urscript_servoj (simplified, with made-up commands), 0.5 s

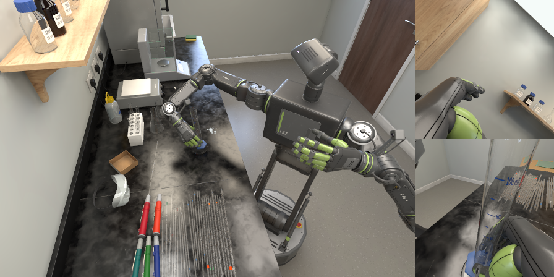R joints 98 103 -113 98 136 -86 -56, 231 -416 72, -47 34 -81, 57 82 1, 23, tips 15 27 124, 21 64 126, 3 66 126, -12 58 122, -27 60 109. L joints 62 54 -22 125 96 -33 80, 379 86 505, -15 -99 3, -93 13 -34, 96, tips 15 12 123, 21 -106 124, 4 -106 125, -13 -107 122, -28 -104 102. Torso joints 463. Camera 938 150 989, -57 -42 -71, -59 81 0
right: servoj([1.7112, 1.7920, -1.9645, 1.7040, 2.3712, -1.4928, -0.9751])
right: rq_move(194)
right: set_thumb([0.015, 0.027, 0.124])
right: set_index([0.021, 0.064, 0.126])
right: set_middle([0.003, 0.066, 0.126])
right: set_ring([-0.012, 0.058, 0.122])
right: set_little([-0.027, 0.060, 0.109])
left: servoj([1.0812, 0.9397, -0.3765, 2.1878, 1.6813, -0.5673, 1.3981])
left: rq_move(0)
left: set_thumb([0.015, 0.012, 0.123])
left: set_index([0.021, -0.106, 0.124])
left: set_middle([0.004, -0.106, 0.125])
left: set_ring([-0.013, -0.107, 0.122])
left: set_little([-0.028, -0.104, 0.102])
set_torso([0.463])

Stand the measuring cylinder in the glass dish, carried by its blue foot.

right: servoj([1.7152, 1.7756, -1.9913, 1.6698, 2.3718, -1.4896, -1.0078])
right: rq_move(233)
right: set_thumb([0.016, 0.045, 0.119])
right: set_index([0.021, 0.053, 0.123])
right: set_middle([0.004, 0.058, 0.123])
left: servoj([1.0808, 0.9399, -0.3758, 2.1878, 1.6824, -0.5671, 1.3972])
